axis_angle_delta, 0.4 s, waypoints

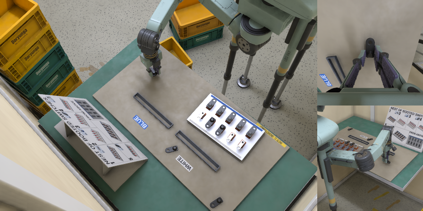R 569 -278 51, 0 0 -100, -99 17 0, 22. Base. Camera 1084 375 1376, -27 -35 -90, -68 73 -8

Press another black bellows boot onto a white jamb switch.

position: 0.2 2.6 3.6; rotation: 0.00 0.02 1.00 13.7; gripper: 1.2
base: 0.0 0.0 0.0
